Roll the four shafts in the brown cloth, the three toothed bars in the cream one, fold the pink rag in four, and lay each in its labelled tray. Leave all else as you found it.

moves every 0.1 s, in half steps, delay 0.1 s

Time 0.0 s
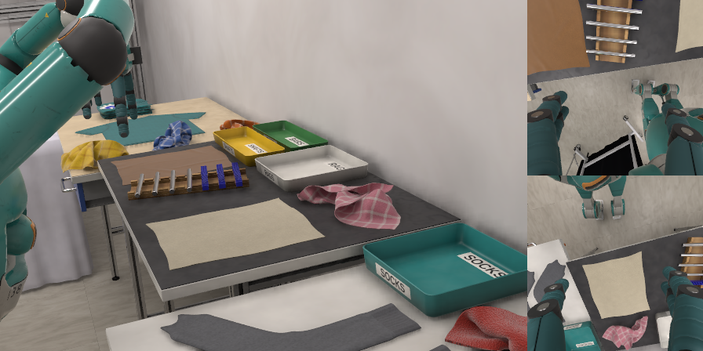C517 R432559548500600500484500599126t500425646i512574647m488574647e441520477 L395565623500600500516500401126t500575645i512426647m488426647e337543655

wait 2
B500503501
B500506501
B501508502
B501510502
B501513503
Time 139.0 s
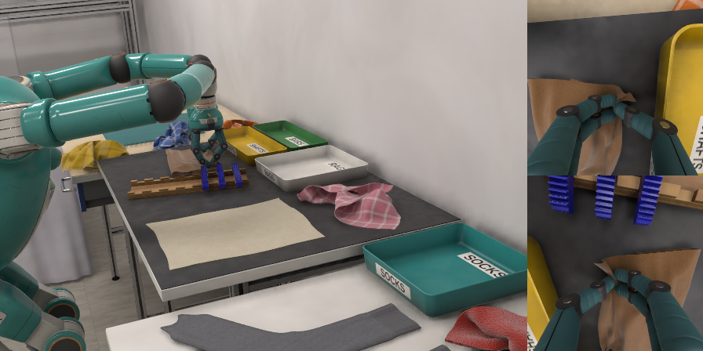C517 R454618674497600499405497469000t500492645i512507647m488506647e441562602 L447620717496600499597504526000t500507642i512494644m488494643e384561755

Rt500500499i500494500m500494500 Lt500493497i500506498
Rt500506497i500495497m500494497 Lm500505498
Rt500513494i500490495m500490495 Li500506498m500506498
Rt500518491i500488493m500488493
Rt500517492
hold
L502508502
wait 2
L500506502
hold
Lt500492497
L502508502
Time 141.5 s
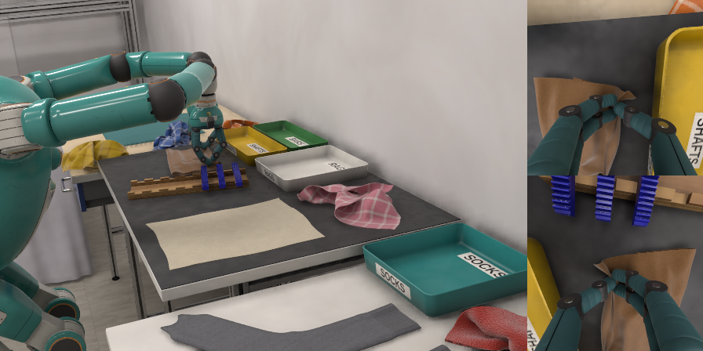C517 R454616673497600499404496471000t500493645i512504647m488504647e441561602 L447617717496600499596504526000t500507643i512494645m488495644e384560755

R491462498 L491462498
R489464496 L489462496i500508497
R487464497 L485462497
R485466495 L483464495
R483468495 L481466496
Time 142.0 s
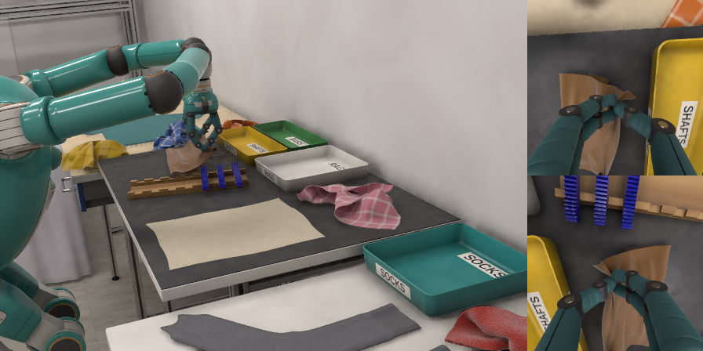C517 R451605673497600499404497471000t500493645i512504646m488504647e440556601 L444606716497600499596503526000t500507643i512494645m488495644e383555756

R483470495 L479470496e488478509
R480472494 L479470496
R476474493 L476472495502500498500
R474474493500500498500e494476489 L474476493
R474476493e493476487 L470476494
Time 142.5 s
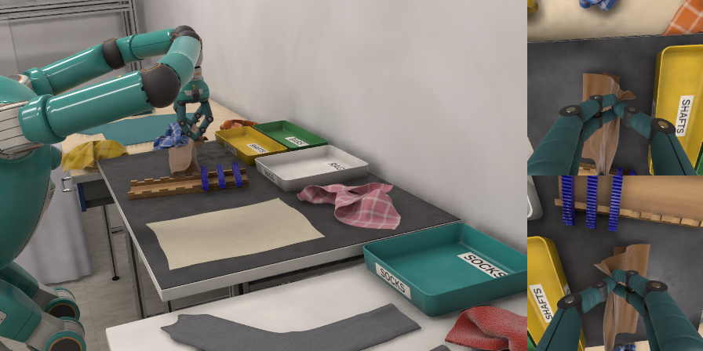C517 R446597671497600499404497471000t500493645i512504646m488504647e439553600 L439598715498600499596503526000t500507643i512494645m488495644e380550758

R472476492502502498500e496486491 L468476492500500498500
R469478490e497492486 L468478492
R467482491500500498500e496488491 L468480492502500498500
R474486491 L474486493
R482492494 L481492496
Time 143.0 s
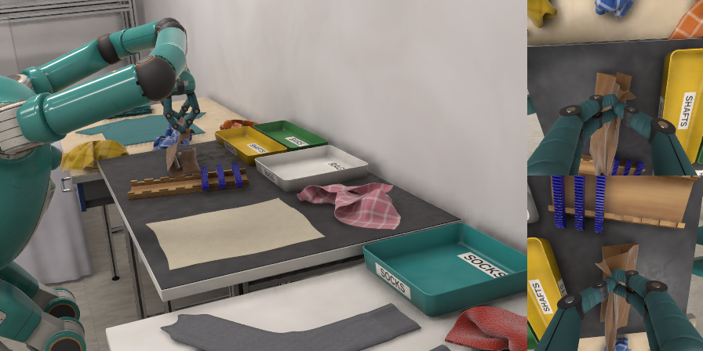C517 R438591669499600500404499471000t500493645i512504646m488504647e438548597 L430592713500600500596500526000t500507643i512494645m488495644e376547762

R493496497 L491496498
hold
R500500500
hold
hold
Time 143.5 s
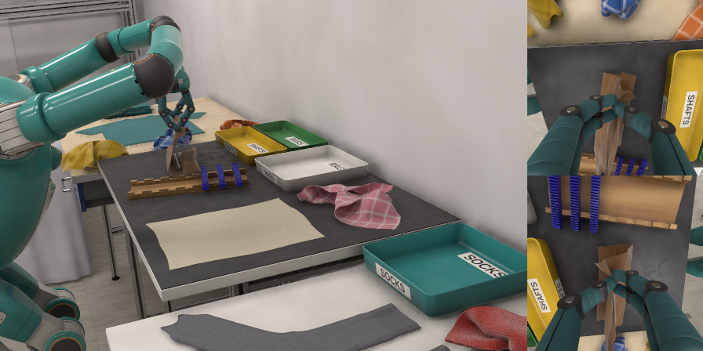C517 R436590668499600499404499471000t500493645i512504646m488504647e438547596 L428590712500600500596500526000t500507643i512494645m488495644e375546763

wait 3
R502494500 L500494502500502500500
R502486502502502500500 L502488502500504500500
R507480503502504500500 L507482503500506500500
R509478504500506500500 L509480502500506500500
R511480504500506498500 L513482503500506500500
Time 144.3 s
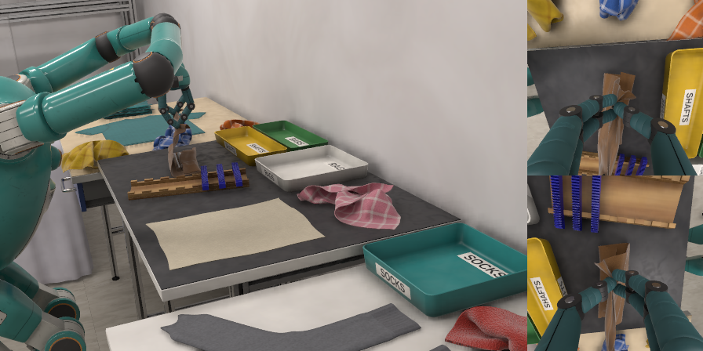C517 R437588668499600500404500473000t500493645i512504646m488504647e437546597 L429588712500600500597500524000t500507643i512494645m488495644e375545762

R513484503 L513484505500506500500
R517486505500502500500 L515486505m500507498
R518488506 L517486505
R520490506 L519490504
R522492506 L519492504t500490496m500507497
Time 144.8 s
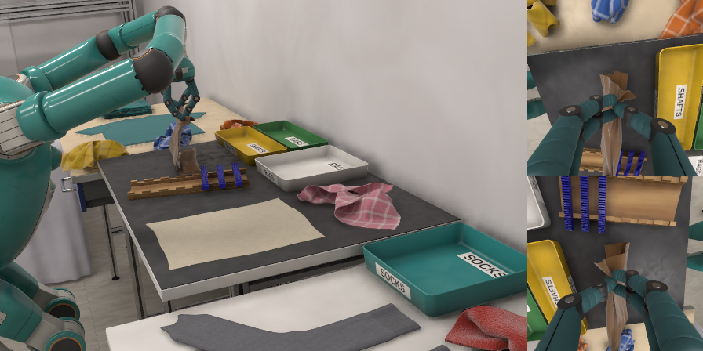C517 R440583670500600500403500476000t500493645i512504646m488504647e437545599 L432584714500600500598500520000t500507643i512494645m488496645e376544760

R519494504 L517494505
R513496503 L513496503i500509496
Lt500491496i500510496m500505498
hold
R500500500 Lt500490495
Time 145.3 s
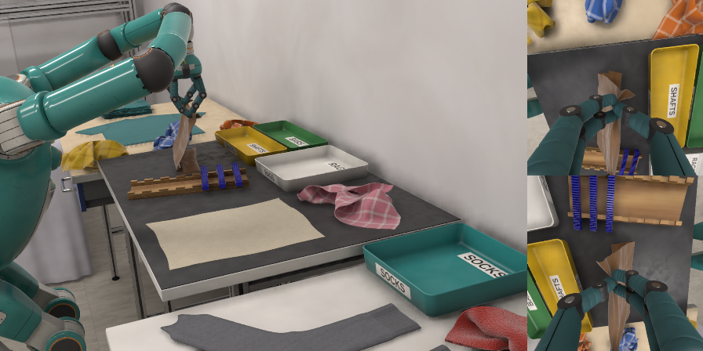C517 R444582671500600500403500476000t500493645i512504646m488504647e437545601 L436583714500600500598500520000t500505643i512494646m488500643e378544757

Li500511495
Lm500505498
hold
hold
hold
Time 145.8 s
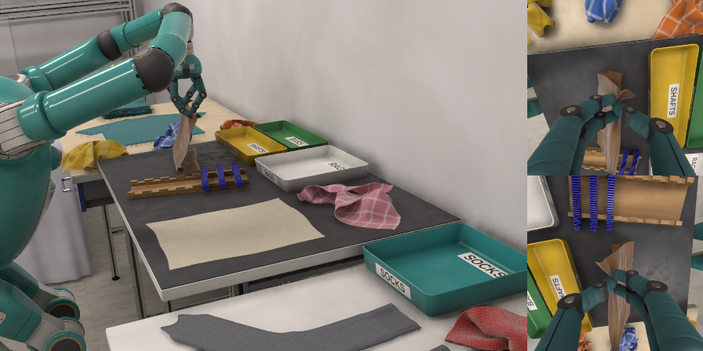C517 R444582671500600500403500476000t500493645i512504646m488504647e437545601 L436583714500600500598500520000t500505643i512494646m488500644e378544757

hold
hold
hold
hold
hold
hold
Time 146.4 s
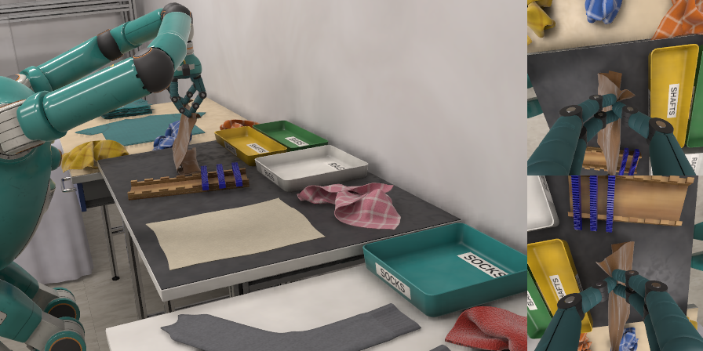C517 R444582671500600500403500476000t500493645i512504646m488504647e437545601 L436583714500600500598500520000t500505643i512494646m488500644e378544757

hold
hold
hold
hold
hold
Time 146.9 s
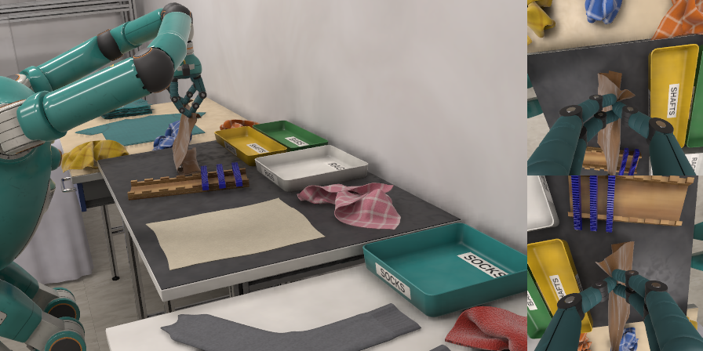C517 R444582671500600500403500476000t500493645i512504646m488504647e437545601 L436583714500600500598500520000t500505643i512494646m488500644e378544757

hold
hold
hold
hold
hold
hold
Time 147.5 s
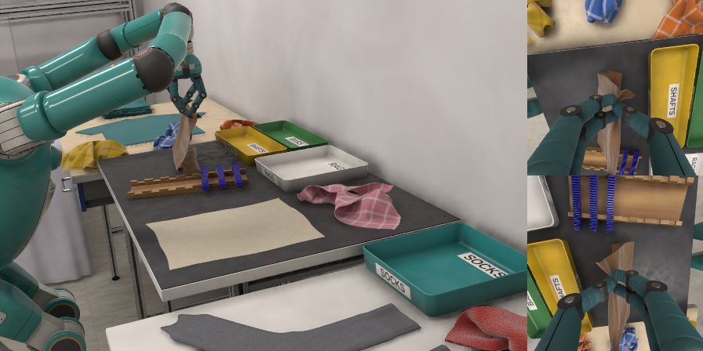C517 R444582671500600500403500476000t500493645i512504646m488504647e437545601 L436583714500600500598500520000t500505643i512494646m488500644e378544757

hold
hold
hold
hold
hold
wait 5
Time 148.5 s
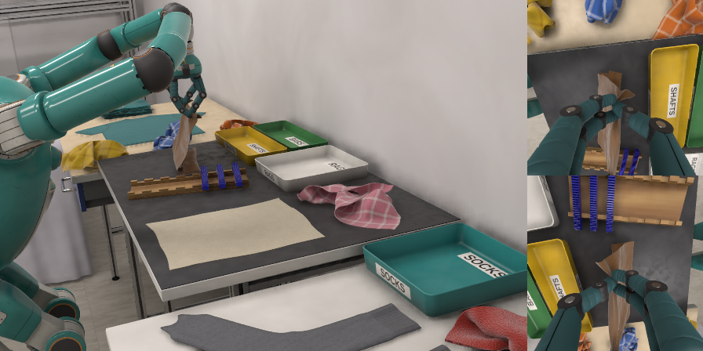C517 R444582671500600500403500476000t500493645i512504646m488504647e437545601 L436583714500600500598500520000t500505643i512494646m488500644e378544757

hold
hold
hold
hold
hold
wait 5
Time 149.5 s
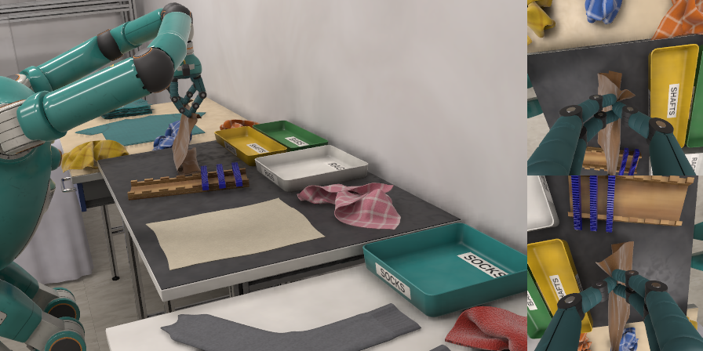C517 R444582671500600500403500476000t500493645i512504646m488504647e437545601 L436583714500600500598500520000t500505643i512494646m488500644e378544757

hold
hold
hold
hold
hold
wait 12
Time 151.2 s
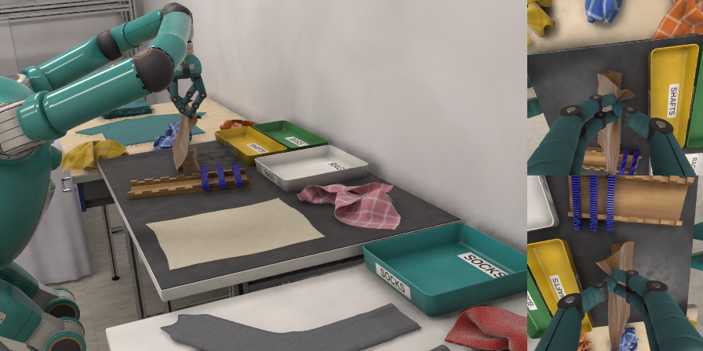C517 R444582671500600500403500476000t500493645i512504646m488504647e437545601 L436583714500600500598500520000t500505643i512494646m488500644e378544757

R509502502502500498500 L509502502502500498500
R518504506501500496500 L517504505e503494493
R526508509501500496500 L526506507501500496500
R531512510501500496500 L531508510501500494500
R533514509501500494500 L533512509501498494500
R531514510501502494500 L530514508501498494500
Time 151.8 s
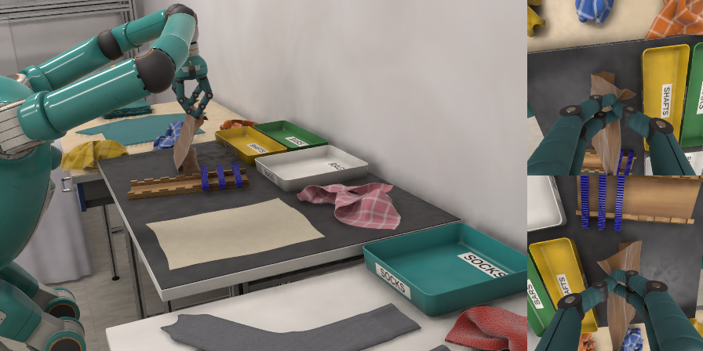C517 R449583673503600501403503476000t500493645i512504646m488504647e437546602 L441584716503600501598497520000t500505643i512494646m488500644e379544756

R528514508503502493500e501502504 L528516506503500493500
R528516508503500493500e500502502 L528516506503500493500
R528518506502500491500 L528518506501500494500
R526522509502500491500 L526520507500500492500
R526524507502500491500 L526522507502500491500
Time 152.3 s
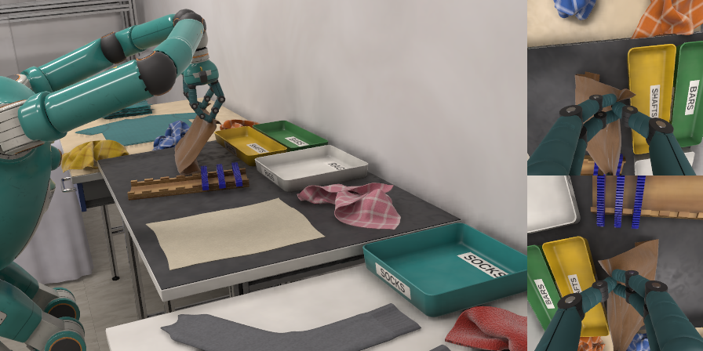C517 R457588675509600503403509476000t500494645i512504646m488504647e438547603 L449588718508600502597491521000t500505643i512494646m488500644e381546754

R524526507502500491500 L524524507502500491500
R522528506502500491500 L522526506502500491500
R520528506503500493500 L519528504500500492500
R517528505503500493500 L517528503500500492500
R515530505501500494500 L517528503501500494500
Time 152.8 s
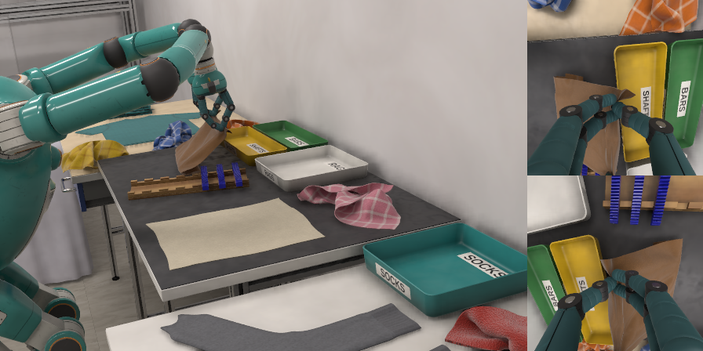C517 R464595677516599504404517477000t500494645i512504646m488504647e439551603 L455595720516599504596484521000t500505643i512494646m488500644e382550755

R515532503501500494500 L515530503501500494500
R513532503503500493500 L513532503503500493500e499508504
R511534502503500493500e503512493 L511534502503500493500
R509534502501500494500e501506494 L508530500501500494500
R507526503e502510498 L506526501
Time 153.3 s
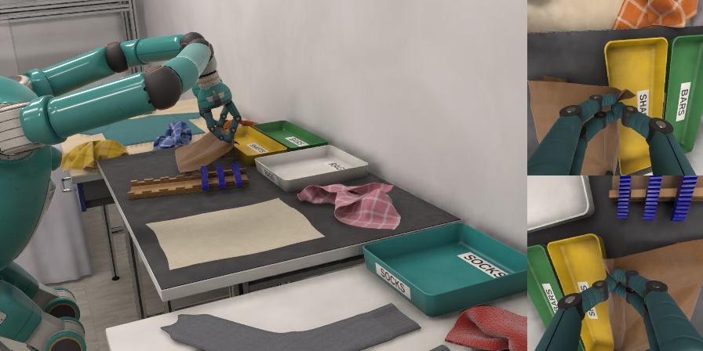C517 R468603678522597506405523477000t500494645i512504646m488504647e440555603 L459603720522597505595478520000t500505643i512494646m488500644e383553756

R502520502502500498500e502508500 L505518503500500498500
Re501506496 L502508500
hold
hold
R502500500
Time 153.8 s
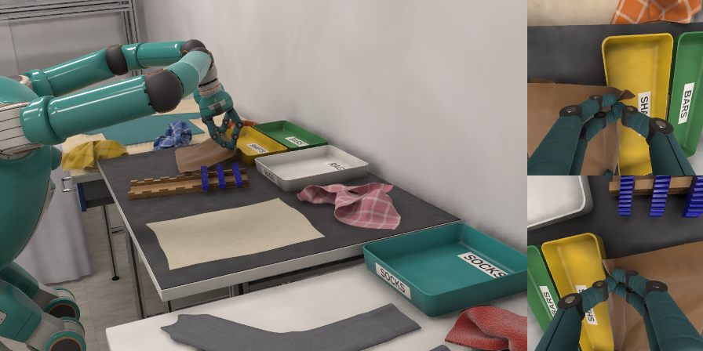C517 R469607678524597507406525477000t500494645i512504646m488504647e440556602 L460607721524597505595476520000t500505643i512494646m488500644e382555756

hold
hold
hold
hold
hold
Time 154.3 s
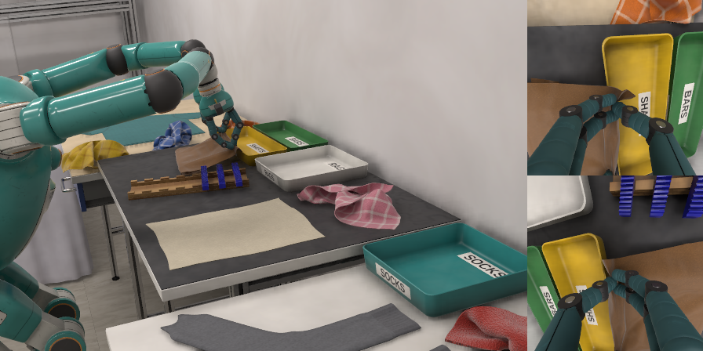C517 R469607678524597507406525477000t500494645i512504646m488504647e440556602 L460607721524597505595476520000t500505643i512494646m488500644e382555756

hold
hold
hold
hold
hold
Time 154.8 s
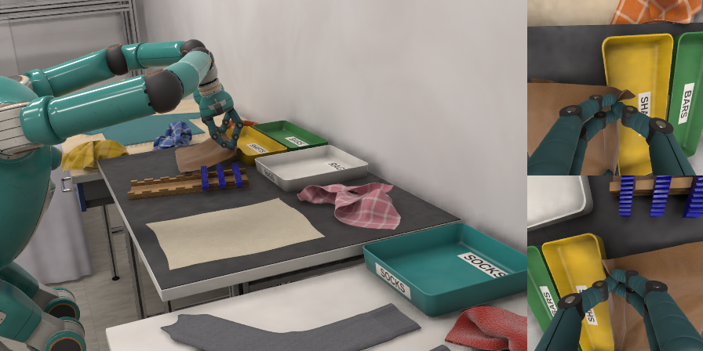C517 R469607678524597507406525477000t500494645i512504646m488504647e440556602 L460607721524597505595476520000t500505643i512494646m488500644e382555756

hold
hold
hold
hold
hold
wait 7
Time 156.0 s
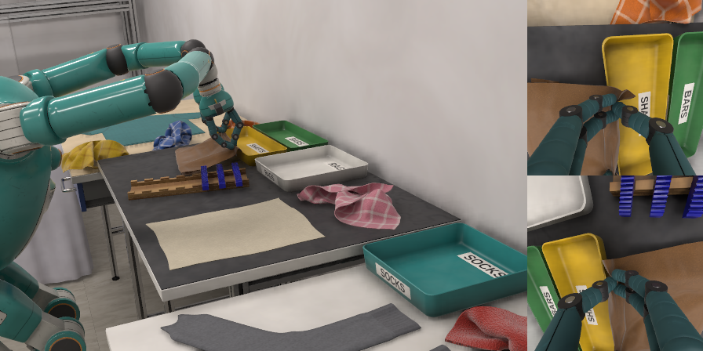C517 R469607678524597507406525477000t500494645i512504646m488504647e440556602 L460607721524597505595476520000t500505643i512494646m488500644e382555756

hold
hold
hold
hold
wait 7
R500498500t500513494i500490495m500490495 L502498502t500492496i500509496m500503498
